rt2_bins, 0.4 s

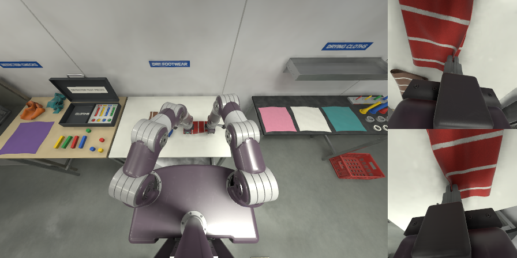R 505 -125 878, 15 0 -99, 99 1 15, 3. L 501 44 879, 14 1 -99, -99 0 -14, 3. Base. Head 0 60. Camera 9 -1 1779, 50 0 -87, 0 -100 0

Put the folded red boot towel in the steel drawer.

0 128 128 128 128 128 128 247 127 128 129 127 128 128 207 128 128 128 128 128
